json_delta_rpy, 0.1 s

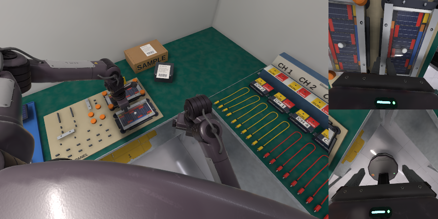R 374 -33 142, 0 0 -100, 0 -100 0, 110. L 492 320 36, 0 0 -100, -72 -69 0, 16. Camera 122 17 721, 51 11 -85, 21 -98 0

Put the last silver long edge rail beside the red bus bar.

{"left": {"position": {"x": -0.3, "y": 0.1, "z": -0.5}, "rotation": {"roll": 0.2, "pitch": 0.2, "yaw": 0.0}, "grip": 0.24}}
